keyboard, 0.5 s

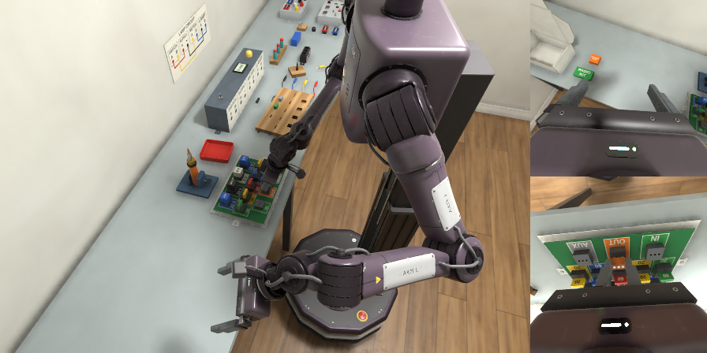R -22 997 783, -27 96 10, -33 0 -94, 23. L -111 728 273, -75 66 3, 3 -1 100, 110. Base. Camera 1051, -2 77 64, 100 3 0

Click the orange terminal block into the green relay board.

R> d2 f19 w1 x11 L> d2 r1
